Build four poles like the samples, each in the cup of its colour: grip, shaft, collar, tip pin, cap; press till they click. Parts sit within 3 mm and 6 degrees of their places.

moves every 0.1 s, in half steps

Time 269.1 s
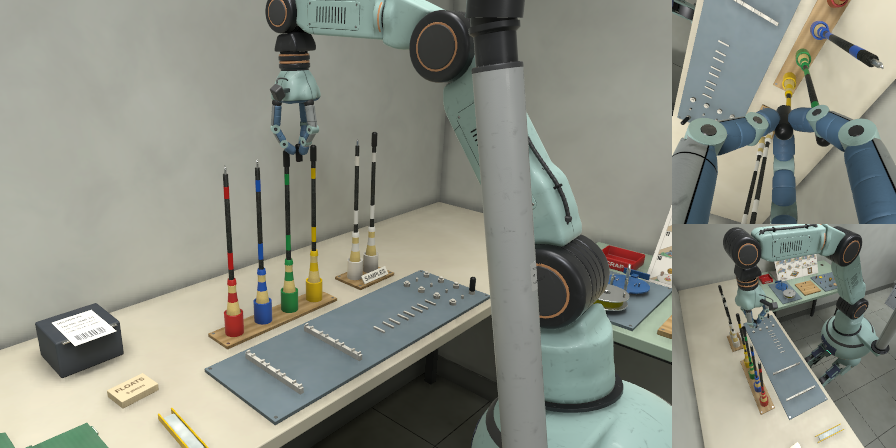C519 R483555526504600498431504572008t500487646i511506646m490506646e546508472

R410460475500474507500i484489490m515490490
R429478480501476506500
R447496488501480506500
R470512494
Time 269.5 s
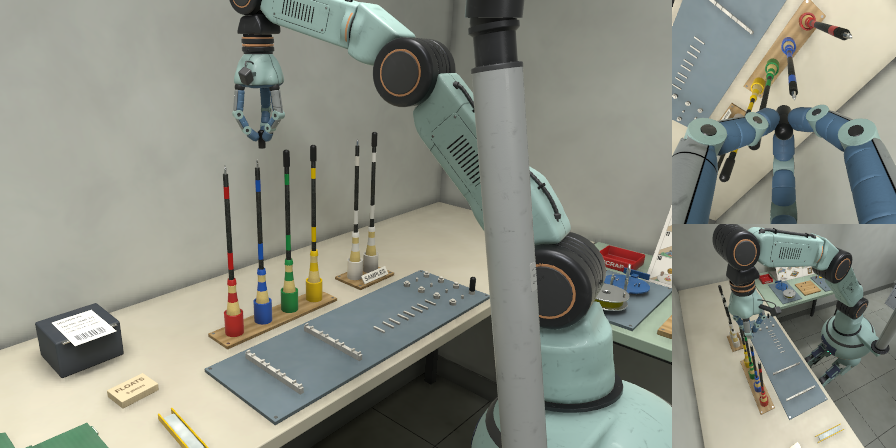C519 R467549521500600500419500559008t500487646i511506646m490506646e534517475

R490522500501496503500
R499518502
hold
hold
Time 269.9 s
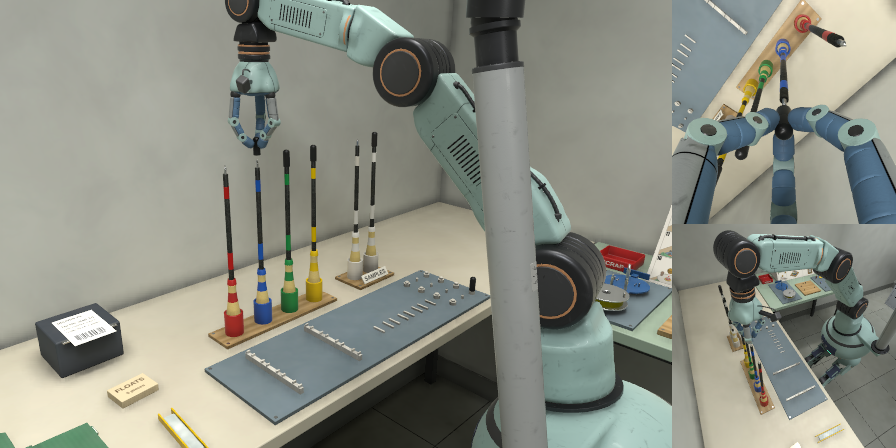C519 R466552521499600500418499557008t500487646i511506646m490506646e534516475

hold
R502508501
R500518500501500498500
R500522500
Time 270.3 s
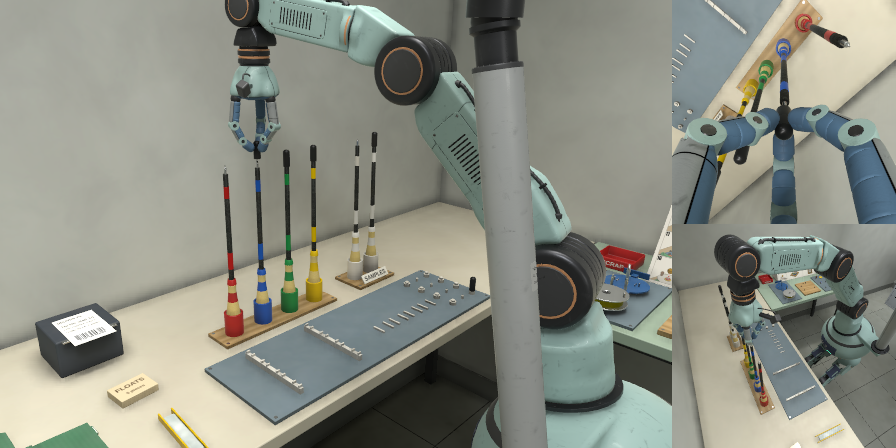C519 R466555521500600500418500557008t500487646i511506646m490506646e535516474

R500522500
R502522501
R500522500
R500522500
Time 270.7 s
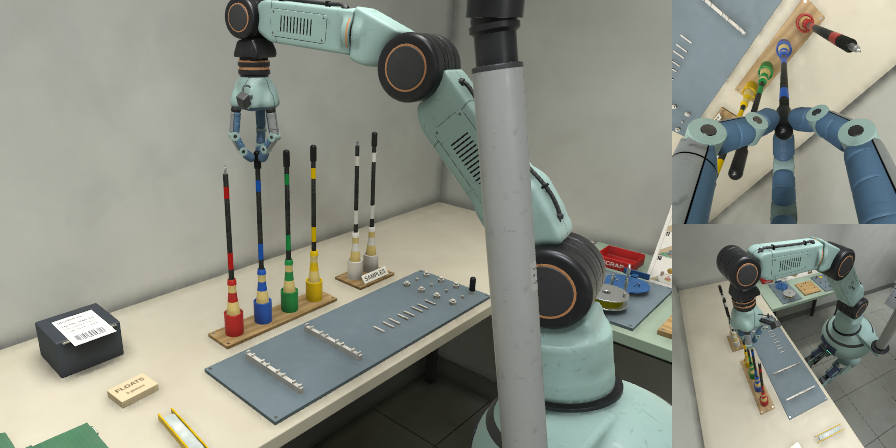C519 R466560522500600501418500557008t500487646i511506646m490506646e536514473

R500520500
R500516500
R500512500
R499512502498500499500
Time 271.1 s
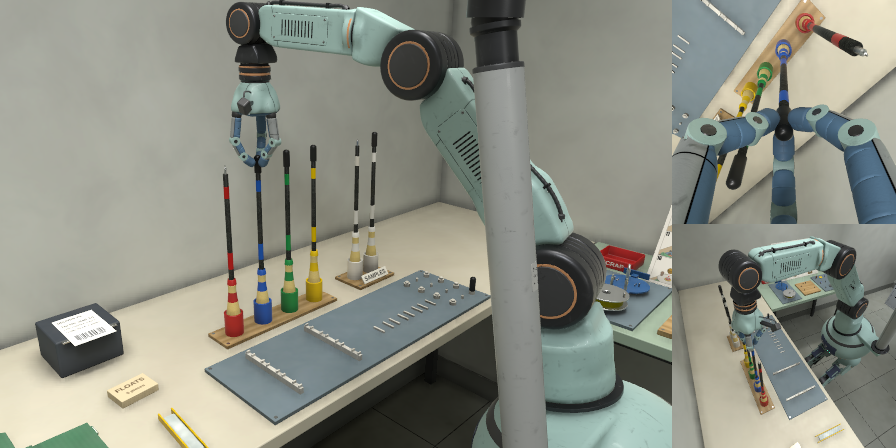C519 R466562521500600501418499557008t500487646i511506646m490505646e537514473

hold
hold
hold
R500504500t500507497i492494495m508495496
R500498500t500501500i499500500m501500500
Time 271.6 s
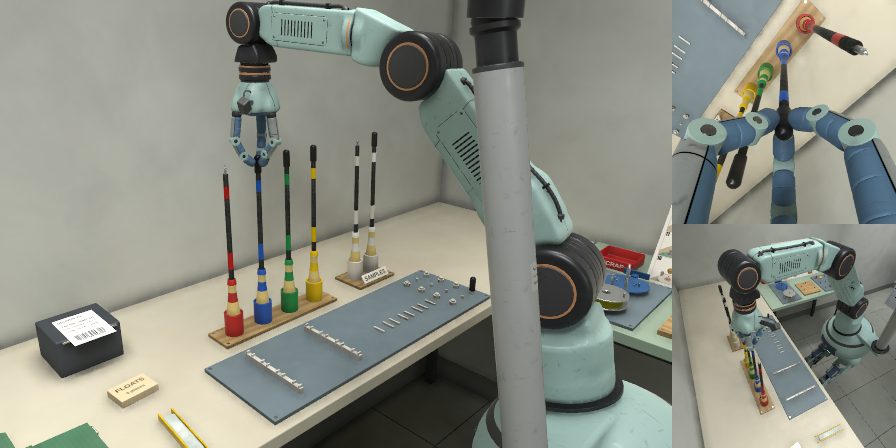C519 R466561522500600500418500558008t500487646i511506646m490506646e537514473

R500498500t500498500i502501500m498501500
R500494500t500496500i503502500m497502500
R500478500t500489499i509505499m490505499
R500462500t500487500i511507500m488507500
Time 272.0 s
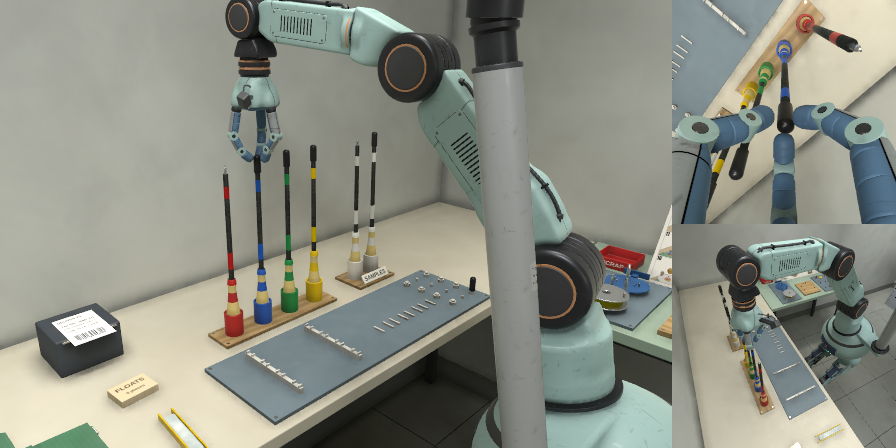C519 R466558522500600500418500558022t500480646i517509646m484509646e536515474

R509460501500504500500t500491500i509505500m490506500
R523468501498508499500i504503501m495503501
R548482504497514498500
R570500507495520497500
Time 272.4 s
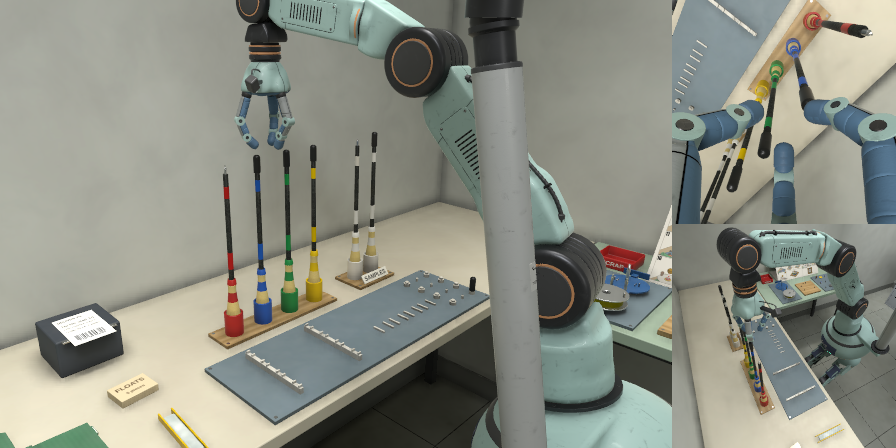C519 R471553522501600499422501562037t500474646i523513647m477513647e539513473

R594522515493524495500
R603540522495524494500
R609554528498524496500
R608562530498522499500
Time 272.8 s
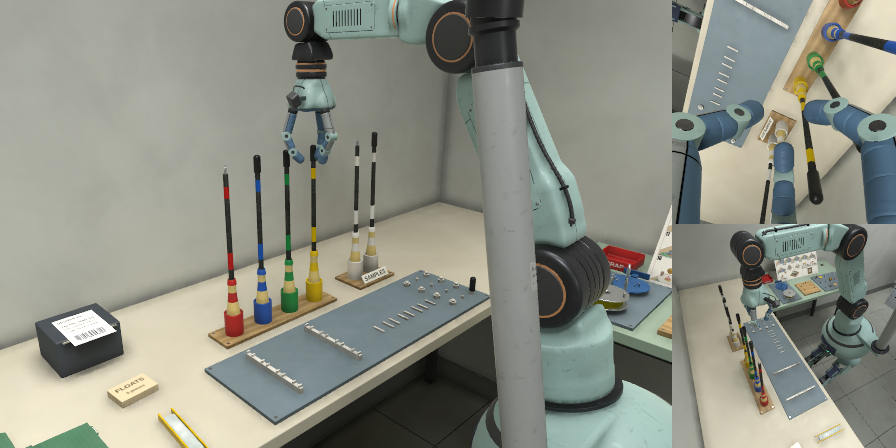C519 R496562527503600495436506577037t500474646i523513647m477513647e554503469

R602564531498520499500
R601568533499518497500
R602570535501518498500
R602570535501520498500
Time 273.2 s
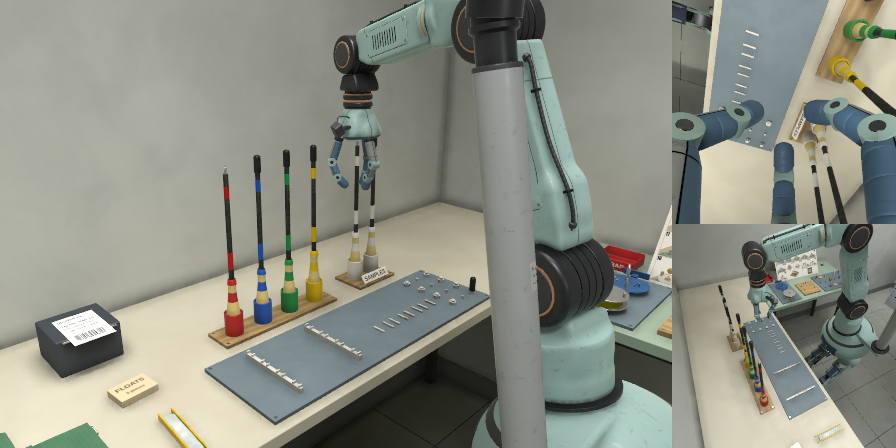C519 R519577534502600494448506585037t500474646i523513647m477513647e562499465

R600570534501520498500
R600570534503522499500
R598570533503522499500
R600572534504522498500
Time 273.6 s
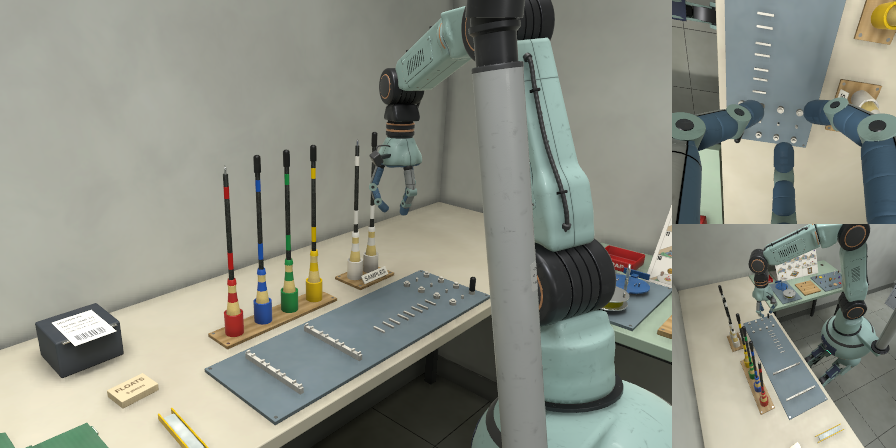C519 R541593541501600494462506593037t500474646i523513647m477513647e566499467

R599572536504524498500
R599572536504524498500
R599572536504524498500
R599574536503524499500
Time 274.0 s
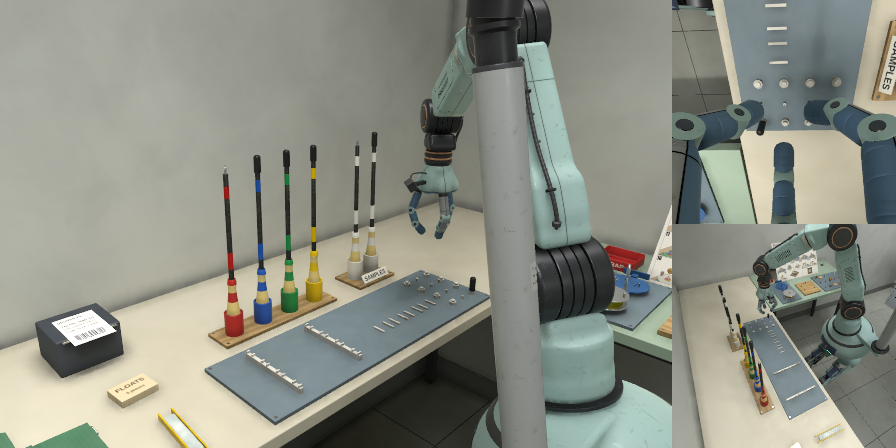C519 R562609548500600496480504598037t500474646i523513647m477513647e569501475

R597576535503524499500
R594576535506524499500
R583572530506522499500
R568564525504518498500
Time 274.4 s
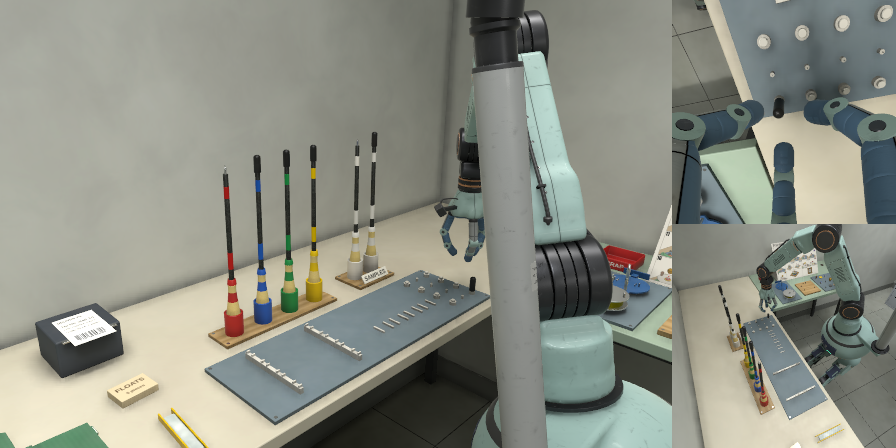C519 R580623554499600498495502600037t500474646i523513647m477513647e574507487

R546558517504512498500
R523546509
R506526502501502498500
hold
